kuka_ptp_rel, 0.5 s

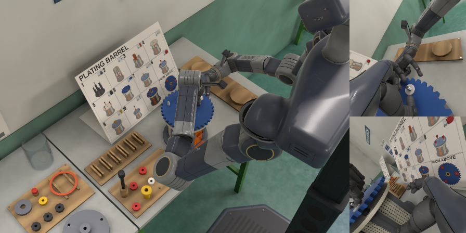R joints 32 34 -41 27 112 -83 -38, 486 -106 83, -39 91 -15, 92 39 0, 89, tips 15 -5 124, 24 99 125, 7 98 125, -10 40 66, -21 40 59. L joints 26 45 -79 94 50 -64 0, 429 -54 160, -7 -4 -100, -49 87 0, 19, tips 17 -23 106, 17 -71 108, 6 -44 72, -10 -40 62, -22 -40 57. Torso joints 718. Base. Camera -102 819 1331, 37 -50 -78, -79 -61 2

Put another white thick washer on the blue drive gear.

R: GRIP(88.8)
L: PTP_REL {A1 13.97, A2 -0.40, A3 -2.09, A4 9.15, A5 1.19, A6 -5.01, A7 -1.43}
L: GRIP(20.7)
L: SET_middle({middle_x 0.0, middle_y 0.1, middle_z 1.0})
L: SET_ring({ring_x 0.1, ring_y 0.1, ring_z 4.2})
